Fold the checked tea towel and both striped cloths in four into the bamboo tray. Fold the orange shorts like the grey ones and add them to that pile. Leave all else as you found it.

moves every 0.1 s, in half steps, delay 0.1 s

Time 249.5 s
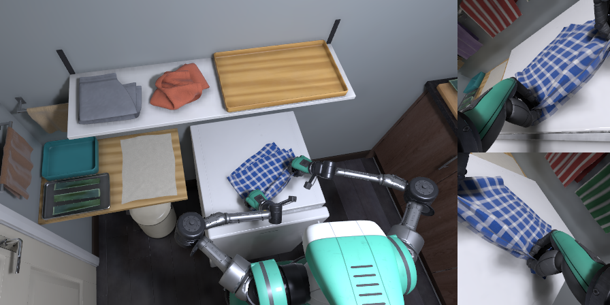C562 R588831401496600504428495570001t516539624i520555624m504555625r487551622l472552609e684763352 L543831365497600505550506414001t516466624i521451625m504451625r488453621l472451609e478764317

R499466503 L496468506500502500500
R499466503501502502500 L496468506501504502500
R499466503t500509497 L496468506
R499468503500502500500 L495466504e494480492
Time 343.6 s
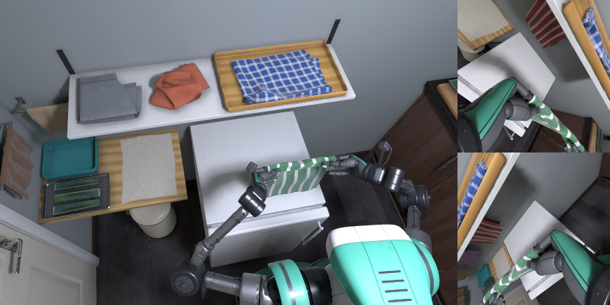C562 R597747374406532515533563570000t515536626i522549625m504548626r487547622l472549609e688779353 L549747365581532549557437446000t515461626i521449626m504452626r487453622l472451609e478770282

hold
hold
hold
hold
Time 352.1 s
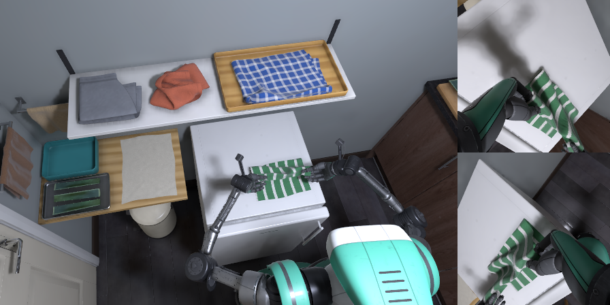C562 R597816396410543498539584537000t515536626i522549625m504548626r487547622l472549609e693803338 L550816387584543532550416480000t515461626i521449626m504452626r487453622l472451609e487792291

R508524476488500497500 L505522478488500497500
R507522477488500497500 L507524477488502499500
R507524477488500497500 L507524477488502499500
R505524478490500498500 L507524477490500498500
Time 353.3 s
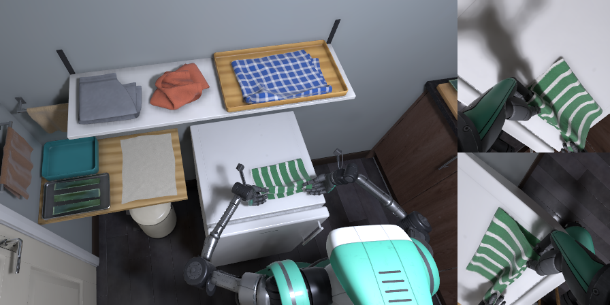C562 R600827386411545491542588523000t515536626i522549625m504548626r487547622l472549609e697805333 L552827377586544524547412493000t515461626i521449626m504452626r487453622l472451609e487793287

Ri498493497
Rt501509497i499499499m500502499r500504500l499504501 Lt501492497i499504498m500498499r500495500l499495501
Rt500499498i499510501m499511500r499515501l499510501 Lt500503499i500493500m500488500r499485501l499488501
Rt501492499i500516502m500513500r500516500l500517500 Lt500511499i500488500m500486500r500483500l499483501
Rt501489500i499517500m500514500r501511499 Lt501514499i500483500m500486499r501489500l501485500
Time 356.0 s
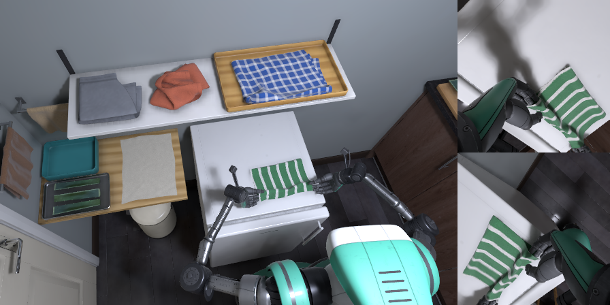C562 R608827387411545491542588523025t515527624i521567625m504566625r488567622l473569610e702803330 L545826374586544524547412493024t515473624i521434625m504434625r488433621l473431609e484790282

R532494507 L472494493
R537490507 L471488492
R537486509 L469486491
R532484507 L470484492
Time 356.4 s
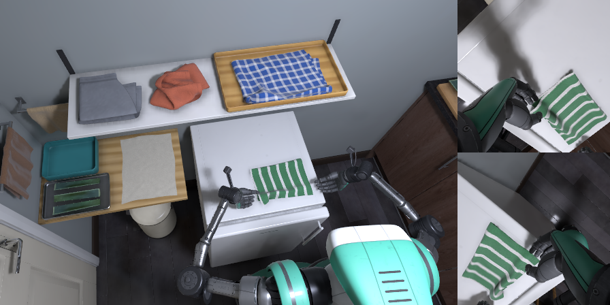C562 R614825388411545491542588523025t515527624i521567625m504566625r488567622l473569610e706801328 L539825373586545525547412493024t515473624i521434625m504434625r488433621l473431609e482787278

R522482505499498498500 L468484493
R511480504501500488500 L470484492501500502500
R499474503501502479500 L472484493504500503500
R490468503502502477500 L474482492506500504500
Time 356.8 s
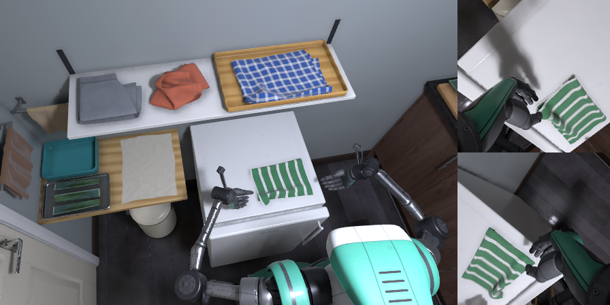C562 R620822390412547491544587523025t515527624i521567625m504566625r488567622l473569610e708798328 L532822371586545525548412493024t515473624i521434625m504434625r488433621l473431609e480783275

R488466503501500475500 L474482492506500504500
R487464506501500475500 L474482492506498504500
R486460507503502474500 L474482492506498504500
R483460506503502474500e464466549 L476482492
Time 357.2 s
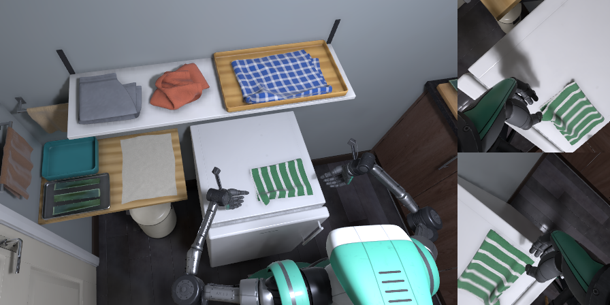C562 R618816391422562492559577524025t515527624i521567625m504566625r488567622l473569610e702795337 L527818370585546527550414490024t515473624i521434625m504434625r488433621l473431609e478779271

R481462507501500475500e466454550 L476482492504500503500
R482466509501500475500e465450548 L474480492506500504500
R479470508501502475500e463452542 L476480492506500504500
R478474506501502475500e461452539 L478478491506498504500
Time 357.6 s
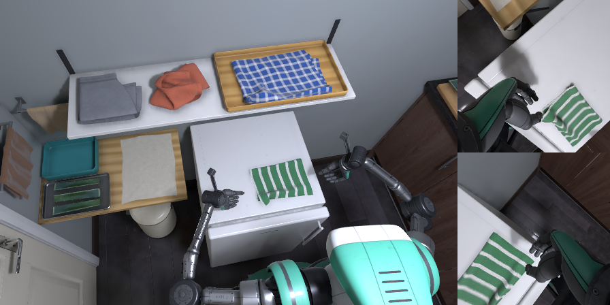C562 R615808392435576494572564524025t515527624i521567625m504566625r488567622l473569610e694787347 L521815368583547529552416487024t515473624i521434625m504434625r488433621l473431609e477773267

R478480504501500475500e459454535 L478478491506498504500
R476486505501500475500e456456532 L478478491
R472488507503502474500e454450529 L477476493505500502500
R467492505504502476500e450442526 L477476493506500504500
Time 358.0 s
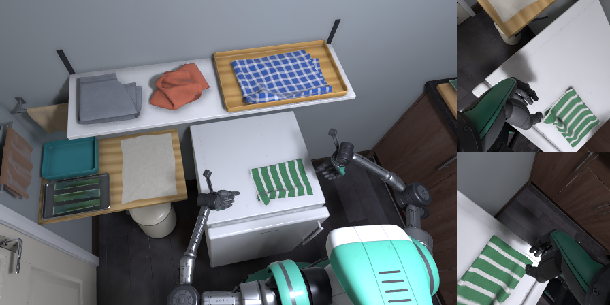C562 R611805393450586495583550524025t515527624i521567625m504566625r488567622l473569610e685777355 L517810366582548532554418484024t515473624i521434625m504434625r488433621l473431609e477766263

R461492503502500477500e445436524 L478476491506500504500
R457492503501500475500e437434522 L480476490504500505500
R453494503501502475500e426436518 L481476489504500505500
R448494503501502475500e418438511 L480474492506498504500
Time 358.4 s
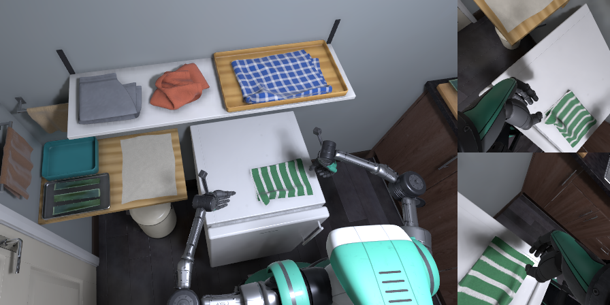C562 R603803395467594497591533525025t515527624i521567625m504566625r488567622l473569610e673764360 L512805365581549534557420481024t515473624i521434625m504434625r488433621l473431609e477758259

R445494502501500475500e412442502 L480472492505498502500
R443494501501500475500e404448495 L482472491505500502500e505478482
R442496499502500477500e401456488 L482474491506500504500
R446498499503502479500e409468482 L485476492
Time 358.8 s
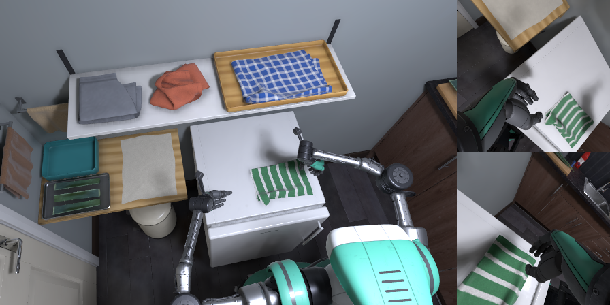C562 R593802395485599498596515524025t515527624i521567625m504566625r488567622l473569610e655752361 L508800363579549536558422478024t515473624i521434625m504434625r488433621l473431609e478752255

R453498500503502483500e421476478 L488480493504500503500
R465500501503500488500e435482480 L492484497
R476500501502500490500e454488482 L495488498503500501500
R488500499500500496500 L499494498
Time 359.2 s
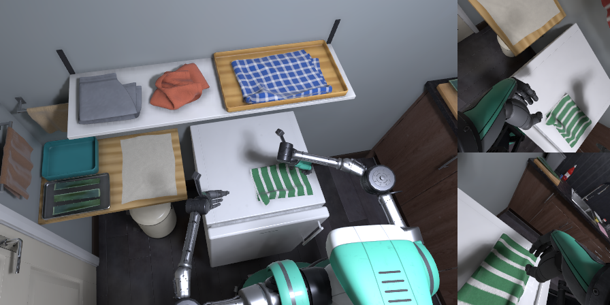C562 R584802396498600500597502523025t515527624i521567625m504566625r488567622l473569610e637747357 L505796362578550538560424476024t515473624i521434625m504434625r488433621l473431609e479748252

hold
L502498499
hold
hold
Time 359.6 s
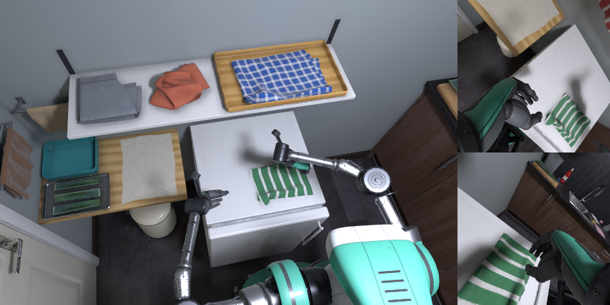C562 R582802396500600500597500523025t515527624i521567625m504566625r488567622l473569610e634746356 L505795362578549538560424475024t515473624i521434625m504434625r488433621l473431609e479748251

R500500500
R498502501t500494500i500506500m500507500r500506500l500506500
R497506499t500488500i500511500m500512500r500512500l500512500
R495512498t500484500i500516500m500516500r500513500l501513500
R491516500500502500500t500482500i500517500m500517500r500515500l500517499
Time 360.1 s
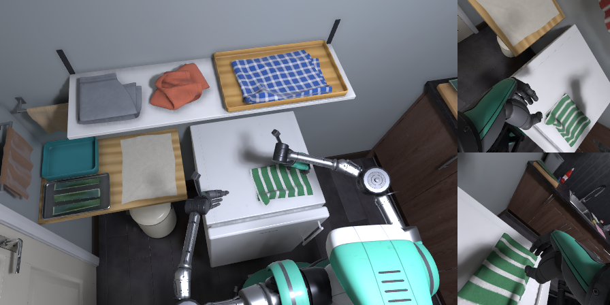C562 R582803396500600500597500523036t515522624i521572625m504572625r488573622l472575610e634747356 L505795362578549538560424475024t515473624i521434625m504434625r488433621l473431609e480748251

R489522501t500482500i500518500m500518500r500518500l500516497
R487528500t500485500i500514500m500514500r500516500l499513496e482528500
R487532500502502499500m500509500l500507497e484534499
R488534497e488534499
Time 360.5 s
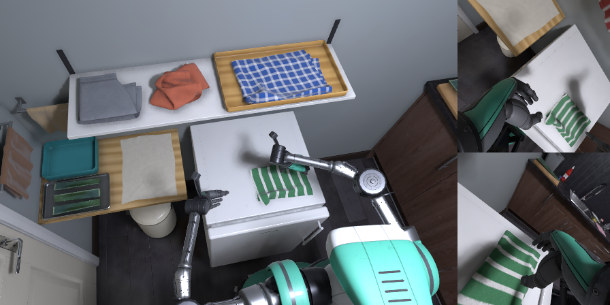C562 R580807396500600499597500522079t515500624i521594625m504594626r488594622l472595607e631750356 L505795362578549538560424475024t515473624i521434625m504434625r488433621l473431609e479748251

R490534498500504500500
R491534500
R491534500
R492534497e492530497
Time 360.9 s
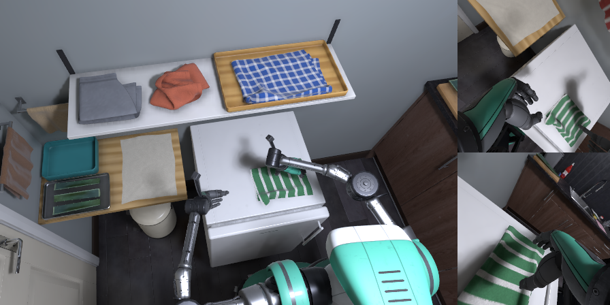C562 R577815395500600499598500520086t515496624i521597625m504597626r488597622l473595607e628756355 L505795362578549538560424475024t515473624i521434625m504434625r488433621l473431609e479748251

R495534498e495534498
R495534498e494524496 L500500500
R496536497e494520496
R497534499e494522496
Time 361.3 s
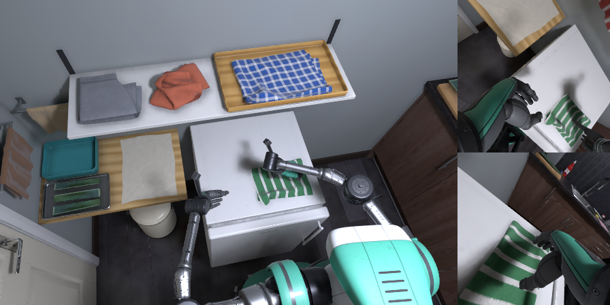C562 R576822395500600499598500520086t515496624i521597625m504597626r488597622l473595607e626762354 L505795362578549538560424475024t515473624i521434625m504434625r488433621l473431609e479748251

R497532499e496526497
R497528499e496526497
R498522501
R500516500
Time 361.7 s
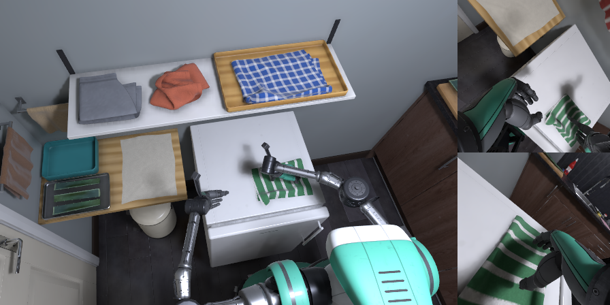C562 R575829395500600499598500520086t515496624i521597625m504597626r488597622l473595607e625767354 L505795362578549538560424476024t515473624i521434625m504434625r488433621l473431609e479748251

R502510499
R500504500
R500500500
hold
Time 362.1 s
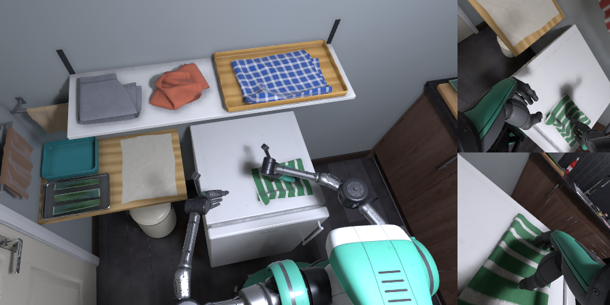C562 R575832395500600500598500520086t515496624i521597625m504597626r488597622l473595607e624769353 L505795362578549538560424475024t515473624i521434625m504434625r488433621l473431609e479748251

hold
R500500500
R500502500
R500506500
R500506500
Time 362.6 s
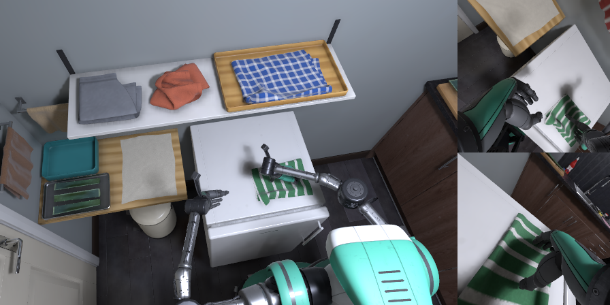C562 R575832395500600500598500520086t515496624i521597625m504597626r488597622l473595607e624769353 L505795362578549538560424475024t515473624i521434625m504434625r488433621l473431609e479748251

R500506500
R500506500
R500508500
R500508500
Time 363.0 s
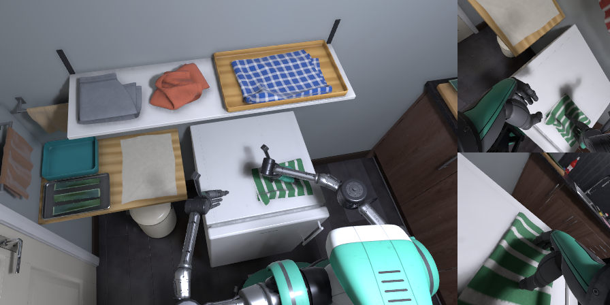C562 R575833395500600500598500520086t515496624i521597625m504597626r488597622l473595607e624770353 L505795362578549538560424475024t515473624i521434625m504434625r488433621l473431609e479748251

hold
R502502499
R502502499501502502500
hold
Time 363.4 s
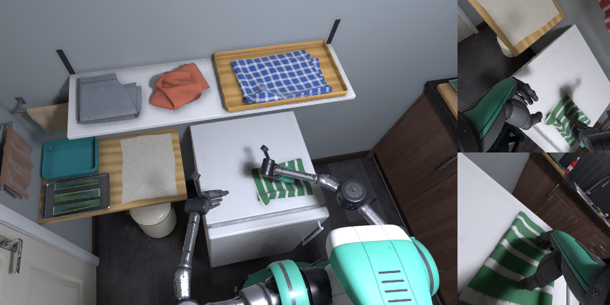C562 R575834395501600500598499520086t515496624i521597625m504598625r488597622l473595607e624770353 L505795362578549538560424475024t515473624i521434625m504434625r488433621l473431609e479748251

hold
hold
Rt500506500i500495500m500495500r500495500l500495502
R500504500
Rt500506500i500495500m500495500r500495500l500495502
